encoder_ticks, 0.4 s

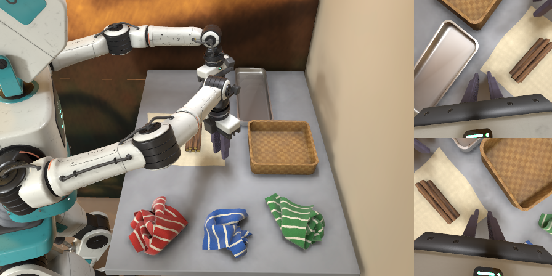R joints 106 12 -113 66 -70 75 25, 580 -69 42, 9 4 -100, 41 -91 0, 25. L joints 93 14 -90 38 -83 85 -40, 658 153 40, 8 -15 -99, -89 -45 0, 24. Torso joints 302. Base. Camera 249 -898 938, 24 69 -68, 95 -32 0
3258,2189,766,2802,1251,2897,2330,25,3103,2205,1028,2479,1102,3016,1598,24,302,0,0,2048

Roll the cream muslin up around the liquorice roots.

3247,2190,761,2804,1245,2887,2337,25,3093,2169,1027,2460,1100,3002,1627,27,302,0,0,2048
